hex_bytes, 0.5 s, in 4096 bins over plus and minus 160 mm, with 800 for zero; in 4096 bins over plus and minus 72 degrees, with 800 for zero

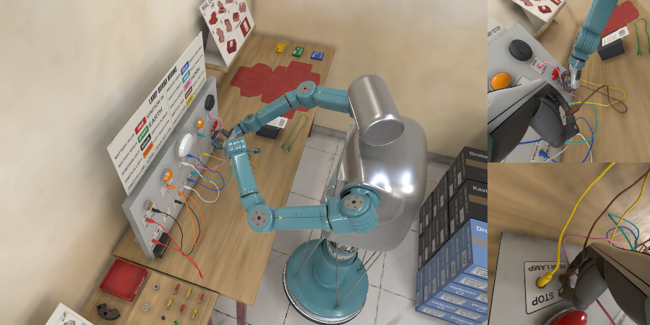R -150 1227 1175, -94 10 32, -16 70 -69, 1, tips 17 35 107, 19 55 109, 6 46 62. L -46 1137 963, 0 100 0, 34 0 -94, 0, tips 18 -36 105, 19 -56 107, 6 -45 63. Base. Camera 1329, 0 77 64, 100 0 0

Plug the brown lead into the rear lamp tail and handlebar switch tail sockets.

8007F1879800800800FFF80583E7CF80B7CD7CA800800800800800800800800800FFF7F680280F800800800800800800800800800
